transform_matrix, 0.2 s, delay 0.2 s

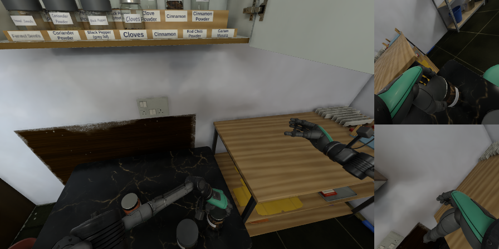R 565 -431 1109, 64 76 -15, 77 -64 2, 95, tips 15 -8 124, 21 102 125, 4 102 125, -13 103 122, -28 101 104. L 382 -135 762, -1 0 -100, 7 100 0, 65, tips 16 -10 125, 22 -90 126, 4 -90 125, -12 -83 122, -28 -84 109. Base. Head 0 36. Camera 94 0 1468, 81 0 -59, 0 -100 0
right matrix: 0.083 0.766 0.637 0.565 0.123 -0.642 0.756 -0.431 0.989 0.016 -0.147 1.109; gripper: 0.095; thumb: 0.015 -0.008 0.124; index: 0.021 0.102 0.125; middle: 0.004 0.102 0.125; ring: -0.013 0.103 0.122; little: -0.028 0.101 0.104
left matrix: -0.997 0.073 -0.005 0.382 0.073 0.997 0.000 -0.135 0.005 -0.001 -1.000 0.762; gripper: 0.065; thumb: 0.016 -0.010 0.125; index: 0.022 -0.090 0.126; middle: 0.004 -0.090 0.125; ring: -0.012 -0.083 0.122; little: -0.028 -0.084 0.109
base: 0.000 0.000 0.000
head: -0.001 0.620

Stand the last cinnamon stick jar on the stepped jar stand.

right matrix: 0.075 0.809 0.583 0.533 0.129 -0.588 0.799 -0.380 0.989 0.015 -0.148 1.086; gripper: 0.096; thumb: 0.015 -0.014 0.123; index: 0.021 0.108 0.124; middle: 0.004 0.108 0.125; ring: -0.012 0.109 0.121; little: -0.029 0.106 0.102
left matrix: -0.998 0.064 -0.005 0.382 0.064 0.998 -0.001 -0.135 0.005 -0.002 -1.000 0.816; gripper: 0.050; thumb: 0.018 -0.054 0.113; index: 0.020 -0.062 0.123; middle: 0.004 -0.071 0.122; ring: -0.012 -0.079 0.122
